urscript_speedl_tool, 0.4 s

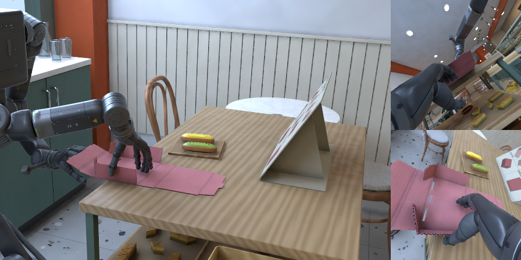R -182 555 1271, -19 98 -4, 61 15 77, 96, tips 15 -8 123, 21 106 124, 4 108 124, -12 107 122, -28 103 103. L -331 623 1397, 77 39 -50, -29 92 27, 60, tips 15 -9 124, 21 -84 125, 4 -84 125, -12 -85 122, -27 -87 109. Base. Camera 1443, 1 32 95, 100 -4 0

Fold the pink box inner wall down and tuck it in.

speedl(in_tool([0.000, 0.000, 0.000, 0.00, 0.00, 0.00]), a=5) # right
rq_move(0) # right
set_thumb([0.003, 0.001, 0.000]) # right
set_index([0.000, 0.000, 0.000]) # right
set_middle([0.003, -0.005, 0.004]) # right
set_ring([0.000, 0.000, 0.000]) # right
set_little([0.000, 0.000, 0.000]) # right
speedl(in_tool([-0.095, -0.108, -0.021, 0.26, 0.13, 0.63]), a=5) # left
rq_move(96) # left
set_thumb([0.000, 0.000, 0.000]) # left
set_index([0.000, 0.000, 0.000]) # left
set_middle([0.000, 0.000, 0.000]) # left
set_ring([0.000, 0.000, 0.000]) # left
set_little([0.000, 0.000, 0.000]) # left
set_base([0.000, 0.000, 0.000])
